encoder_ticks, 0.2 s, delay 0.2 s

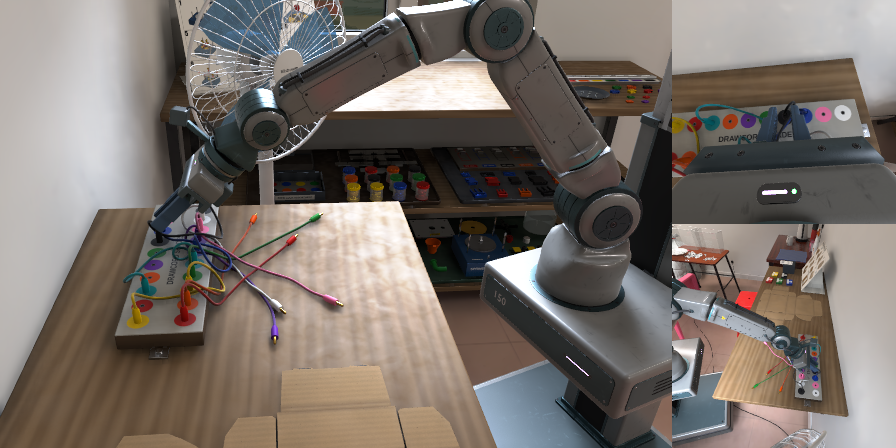R joints 20 32 4 86 -14 17 14, 742 -218 67, 67 -24 -71, -34 -94 0, 19. Torso joints 302. Camera 869 646 545, -38 -78 -50, -90 43 2
2278,2409,2098,3032,1888,2245,2208,19,302

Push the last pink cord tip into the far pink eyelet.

2287,2361,2153,2981,1953,2543,2298,19,302
